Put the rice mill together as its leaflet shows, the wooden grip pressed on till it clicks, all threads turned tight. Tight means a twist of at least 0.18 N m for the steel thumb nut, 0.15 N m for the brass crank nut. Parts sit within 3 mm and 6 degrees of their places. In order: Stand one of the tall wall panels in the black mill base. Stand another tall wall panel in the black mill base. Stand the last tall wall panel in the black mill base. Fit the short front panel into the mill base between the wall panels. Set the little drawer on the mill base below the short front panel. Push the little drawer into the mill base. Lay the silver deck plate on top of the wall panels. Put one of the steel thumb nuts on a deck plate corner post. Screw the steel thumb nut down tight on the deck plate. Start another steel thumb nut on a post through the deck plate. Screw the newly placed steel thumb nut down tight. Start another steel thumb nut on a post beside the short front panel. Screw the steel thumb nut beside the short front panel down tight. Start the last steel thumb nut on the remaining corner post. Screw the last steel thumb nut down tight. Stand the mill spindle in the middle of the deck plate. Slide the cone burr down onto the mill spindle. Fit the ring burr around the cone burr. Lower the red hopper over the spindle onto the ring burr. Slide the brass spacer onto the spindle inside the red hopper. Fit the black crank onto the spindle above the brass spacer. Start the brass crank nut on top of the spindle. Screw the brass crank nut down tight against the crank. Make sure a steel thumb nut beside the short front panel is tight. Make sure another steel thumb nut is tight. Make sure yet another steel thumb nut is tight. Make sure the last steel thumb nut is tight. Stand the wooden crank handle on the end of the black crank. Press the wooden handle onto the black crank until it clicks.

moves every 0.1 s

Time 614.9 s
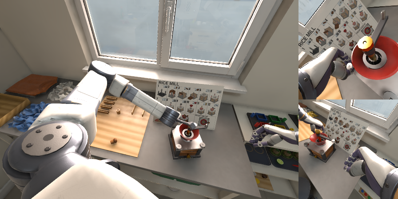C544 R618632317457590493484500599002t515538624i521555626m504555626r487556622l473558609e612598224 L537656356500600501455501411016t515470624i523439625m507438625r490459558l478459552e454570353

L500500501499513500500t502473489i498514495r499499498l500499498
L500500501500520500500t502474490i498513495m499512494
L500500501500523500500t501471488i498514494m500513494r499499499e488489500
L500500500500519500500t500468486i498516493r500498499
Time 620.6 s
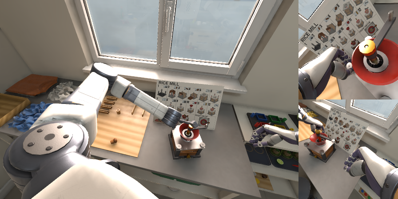C544 R618632317457590493484500599002t515538624i521555626m504555626r487556622l473558609e612598224 L537656356500600500465500406015t515468623i523437625m505438624r490460564l479461558e456571352

Li498518493m500517493r500500497
Lt504467485m501516493r500500497l501500498
Lt499487499i495506500m500514496
Lt498485500i495509500
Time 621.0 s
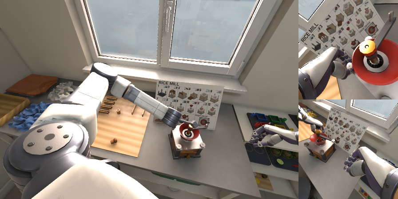C544 R618632317457590493484500599002t515538624i521555626m504555626r487556622l473558609e612598224 L538656356500600500465500406017t514470625i522437626m505439625r490460561l479461555e456571352

Lt497487500
Lt499480497i496511498
Lt502466490i497512496m500513495
Lt505455481
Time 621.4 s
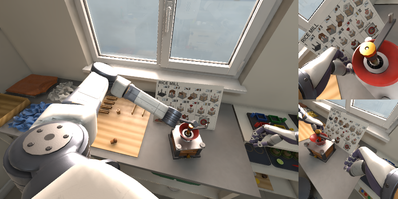C544 R618632317457590493484500599002t515538624i521555626m504555626r487556622l473558609e612598224 L538656356500600500465500406016t513470627i517437627m503440626r490460561l479461555e456571353

hold
hold
Lt500486494i505505498
Lt500487493
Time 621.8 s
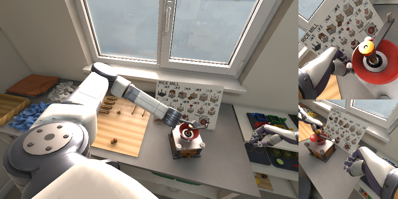C544 R618632317457590493484500599002t515538624i521555626m504555626r487556622l473558609e612598224 L537656356500600500465500406016t513468626i520434627m502440626r490460561l479461555e456571353

Lt500485492
Lt501475488i501505499m501511496
Lt503464484i501504499
L500500500501501500500i501505498
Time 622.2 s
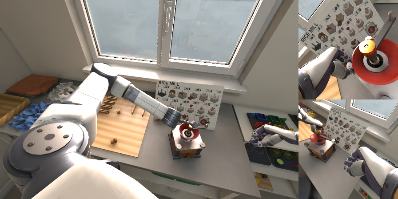C544 R618632317457590493484500599002t515538624i521555626m504555626r487556622l473558609e612598224 L537656356500600500465500406015t514468624i523435626m502441626r490460561l479461555e456571353

L501500502500508500500
L501500503500515500500e492490501
L501499503500520500500
L502499503500520500500
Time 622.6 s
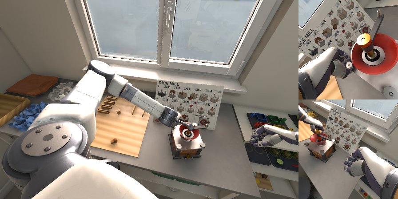C544 R619632317457590493484500599002t515538624i521555626m504555626r487556622l473558609e612598224 L537656356499600500448500415013t516465624i525434626m501440627r490460561l479461555e454569353

L502499504500514500500
L503499504
Li500507498
hold
Li501507498
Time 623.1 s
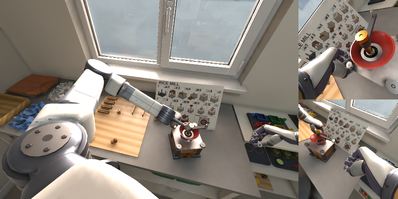C544 R619632317457590493484500599002t515538624i521555626m504555626r487556622l473558609e612598224 L537656356499600500441500419012t518465624i526434626m501441626r490460561l479461555e451568353

L503499503500506499500m502510496
L502499503500518499500i501506497
L502499502500521499500
L503499502500514499500
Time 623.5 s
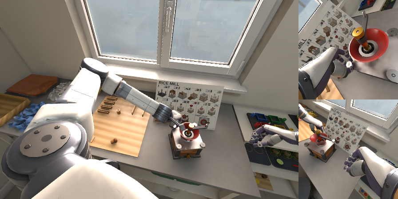C544 R619632317457590493484500599002t515538624i521555626m504555626r487556622l473558609e612598224 L537656356500600500427500432010t520463623i529435624m501441626r490460561l479461555e448567353

hold
L504499503
hold
L504499503500503500500t494497499i495503501m504504498r500500505l499500505
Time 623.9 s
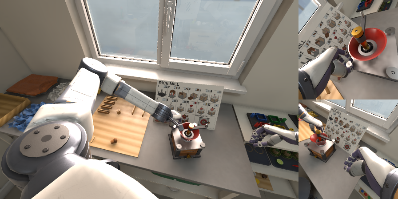C544 R619632317457590493484500599002t515538624i521555626m504555626r487556622l473558609e612598224 L536656356500600501426500433009t521463623i529435624m501441626r490460561l479461555e447566352

L504499503499514500500t494503501i494503501m506501499
L504499503499525500500i495502501e499484502
L504499500499522499500t496481493i496509497m503506496r500499500l501500500
L504499497500512499500t505462482i497517494m500511494r500500497l501500497
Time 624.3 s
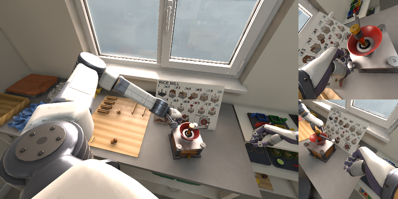C544 R619632317457590493484500599002t515538624i521555626m504555626r487556622l473558609e612598223 L537656357500600500412500452012t516467625i524433626m506446624r490460565l479461559e447561352

Lt508451470i496524490m499516491
Lt508453471m499515492r500500497
Li496525490m499513493r500500497l501500498
Lt503474489i498513496m498507496r500500499l500500499
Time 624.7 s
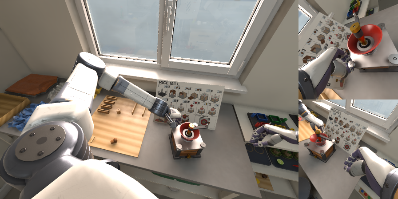C544 R619632317457590493484500599002t515538624i521555626m504555626r487556622l473558609e613598223 L536656358500600501412500453009t519465624i526433625m508447624r491460562l479461556e446561352

Lt498500500i499500500m498500500r500500501l500500501
Lt498502500i499497500m498497500
Lt499504500i499496500m500494501
Lt499509499i499491500m500483501r500500502l500500501
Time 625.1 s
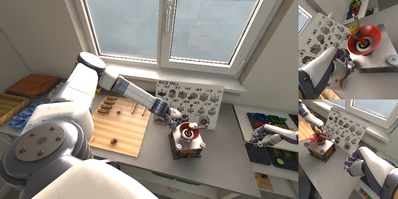C544 R619632317457590493484500599002t515538624i521555626m504555626r487556622l473558609e612598223 L536656357500600501412500453015t517469625i525431625m505447622r491460563l479461557e446561352

Lt499509499i499490500m501479502l500500502
Lt499506500i499492500m501479503r500500502
Lt499502500i499501500m501492501
Li500507500m500501501r499500502
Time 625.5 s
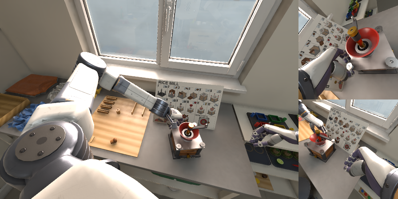C544 R618632317457590493484500599002t515538624i521555626m504555626r487556622l473558609e612598224 L537656356500600501411500453038t516477624i524422625m506426625r491460565l479461559e446561353

Li500508500m500504500
L500500501499497500500
L501500500500492500500m500502500
L502500500500480500500m500501500
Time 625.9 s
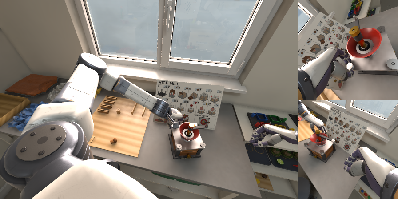C544 R618632317457590493484500599002t515538624i521555626m504555626r487556622l473558609e612598223 L537655356500600500415500448032t515477624i524430625m506430625r490460566l479461559e447562352

L501500499500466500500
L501500500500456500500e519519500
L500500500500452500500
L500500500500461500500
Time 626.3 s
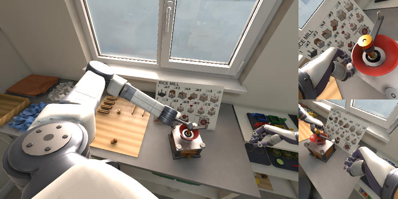C544 R618633317457590493484500599002t515538624i521555626m504555626r487556622l473558609e612598224 L538656356500600500456500410031t515477624i524430625m506430625r490460566l479461559e452570352

L500501499500477501500
hold
hold
hold
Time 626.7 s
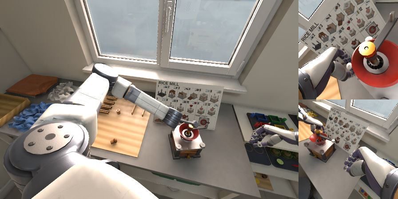C544 R618633317457590493484500599002t515538624i521555626m504555626r487556622l473558609e612598224 L537656356500600500467500406031t515477624i524430625m506430625r490460566l479461559e456572352

hold
L500500501t500496500i500505500m500505500
hold
L499500501t500496500i500505500m500505500
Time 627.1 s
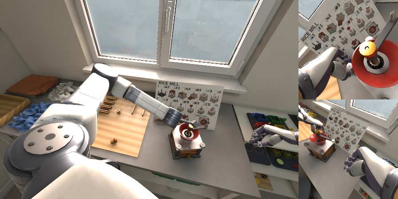C544 R618633317457590493484500599002t515538624i521555626m504555626r487556622l473558609e612598224 L537656356500600500467500406024t515473624i524434626m506434625r490460566l479461559e456572352

Lt500496500i500505500m500504500
Lm500503500
Lt499500500i500501500m500501500
Lt501484495i499509497m500507497r500499498l500500499
L500500500500502500500t503468487i497517493m499514493r500500497l500500497
L500500500501511500500t504464483i497519492m499516491l501500497e494493501
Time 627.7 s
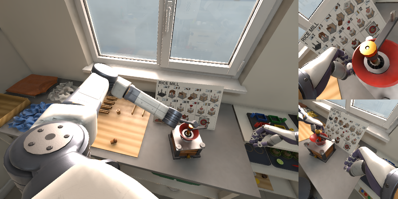C544 R618633317457590493484500599002t515538624i521555626m504555626r487556622l473558609e612598224 L537656356500600500467500406018t515471624i524437625m506438625r490460565l478461559e456572352

L500499501501519500500t504467485i497517493m499514493r500500497
L500499501500516499500t504468486i497518493m500515494r500500497l501499498
L500499501500508499500t502470487m500513494l501499498
Lt500472489i497517494m500512495r500500497l500500498
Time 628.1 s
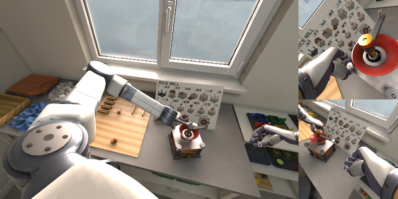C544 R619633317457590493484500599002t515538624i521555626m504555626r487556622l473558609e612598224 L537656357500600500450500413015t519469624i524438625m506440624r490460561l479460555e453570352

Lt498476491i498514495m499509496l500500498
Lt497480493i498511496m500507497r500499497l500500498
L501500501500506500500t496485495i498509497m500504498l500499498
L501500501500516500500t496487496i498508498m501504499r500499498l500499498
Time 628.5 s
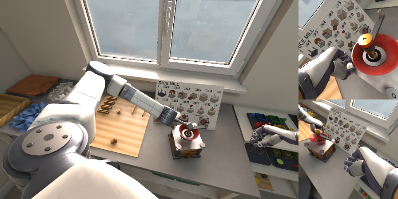C544 R618633317457590493484500599002t515538624i521555626m504555626r487556622l473558609e612598224 L537656357500600500448500415016t518470624i524438625m506440624r490460558l478460552e452569352

L501499501500519500500r500499498
L501499500500513500500t496483495i499510497m500505498l500499499
L501500500t494481494i499511496r500498499
Lt493482494
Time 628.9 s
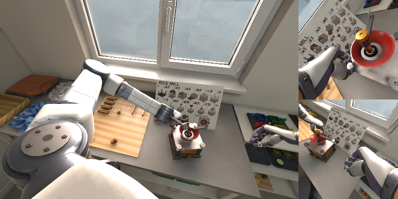C544 R619633317457590493484500599002t515538624i521555626m504555626r487556622l473558609e612598224 L537656357500600500434500425016t520470624i524438625m505440625r490458556l478458551e449568352

Lt493483495i498509497
Lt492493500i497508500m499510497
Lt493482498i496516494m500517491
Lm500516491
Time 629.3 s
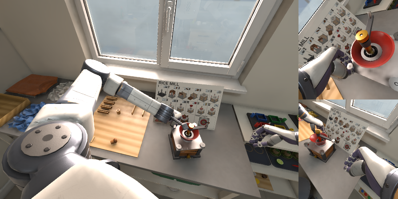C544 R618633317457590493484500599002t515538624i521555626m504555626r487556622l473558609e612598224 L537656357500600500434500425016t519471625i523438626m504442625r490457556l478458551e449568352

Lm500513491
Lt495479495i499514495m500512493
hold
Lm503510494
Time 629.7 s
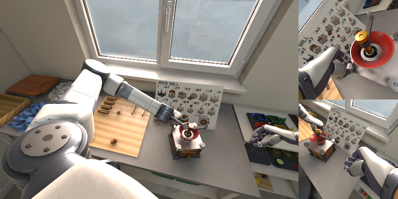C544 R618633317457590493484500599002t515538624i521555626m504555626r487556622l473558609e612598224 L537656357500600500434500425015t517472627i522439625m502444623r490457556l478458551e449568352

hold
hold
hold
L500501500500511500500
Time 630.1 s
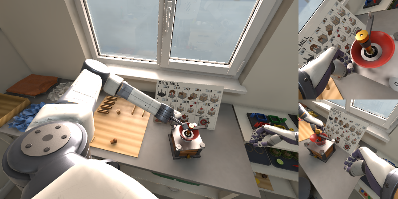C544 R618633317457590493484500599002t515538624i521555626m504555626r487556622l473558609e612598224 L537656357500600500434500425015t518472627i522439626m503444623r490457556l478458551e449568352

L500501500500520500500e494491500
L500500500500518500500
Lt492480495
Lt491481495m502509495
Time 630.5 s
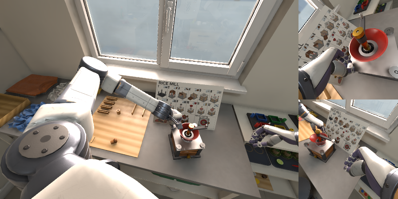C544 R618633317457590493484500599002t515538624i521555626m504555626r487556622l473558609e612598223 L537657357500600500421499438015t521471627i522439626m503445623r490457556l478458551e447565352

L501500499501501499500
Lt490481495m501508495
hold
L501500499500501500500
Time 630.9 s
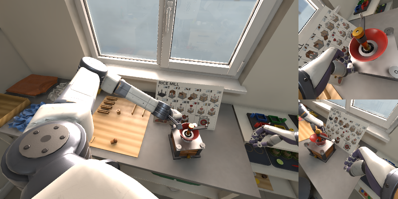C544 R618633317457590493484500599002t515538624i521555626m504555626r487556622l473558609e612598224 L538657357500600500421500438015t521471627i522439626m503445623r490457556l478458551e447566352

hold
hold
hold
L501500499500515500500
L501501499500526500500
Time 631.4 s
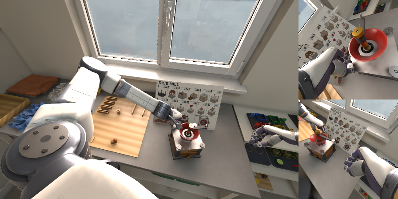C544 R618633317457590493484500599002t515538624i521555626m504555626r487556622l473558609e612598224 L537657357500600500418500442015t521471627i522439626m503445623r490457556l478458551e447565352

L501500499500523500500
hold
Lt498482496m501508495
Lt499482497m501509495
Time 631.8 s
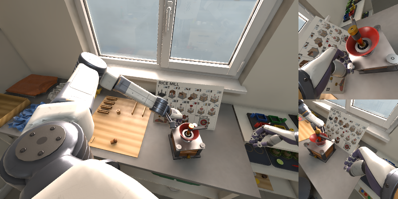C544 R618633317457590493484500599002t515538624i521555626m504555626r487556622l473558609e612598223 L537657357499600500409499459013t514471627i522439626m503447622r490457556l478458551e447562352

Lm502510494
Lt500491499i499508498m501504498
Lt500500499i500499500m500499500
Lt499502499i500498500m499496501
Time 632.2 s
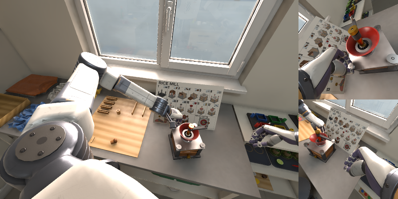C544 R618633317457590493484500599002t515538624i521555626m504555626r487556622l473558609e612598223 L538657357500600500409500460014t515472628i521438626m503448621r490457556l478458551e447562352

Lt499504499i500496500m499495501
Lt500511498i500491500m499487502r500501502l500501501
L501500498t501508498i501489499m500481502r500503503l501503503
Lt501502498i502495499m502483502r500502506l500501504
